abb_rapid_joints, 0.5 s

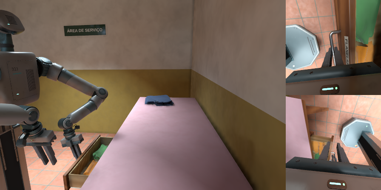R joints 89 64 -120 138 -114 53 -13, 390 -240 909, 5 30 -95, -100 0 -5, 29. L joints 60 20 -122 121 -153 81 29, 366 66 718, 27 -1 -96, 96 -1 27, 12. Torso joints 791. Base. Camera 899 -905 1371, -12 97 -22, 99 12 -2
T_ROB_R: MoveAbsJ [88.6,64.3,-120.1,137.7,-114.0,52.6,-12.6], vmax, fine, tool0;
T_ROB_R: g_MoveTo 29.2;
T_ROB_L: MoveAbsJ [59.7,20.2,-122.1,120.9,-152.9,81.1,29.2], vmax, fine, tool0;
T_ROB_L: g_MoveTo 11.8;
Set_torso [791.3];
Set_base [0.0,0.0,0.0];

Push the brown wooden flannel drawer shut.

T_ROB_R: MoveAbsJ [88.6,64.2,-120.1,137.6,-113.9,52.5,-12.7], vmax, fine, tool0;
T_ROB_L: MoveAbsJ [62.9,20.7,-120.4,114.3,-151.6,76.3,24.3], vmax, fine, tool0;
T_ROB_L: g_MoveTo 0.0;
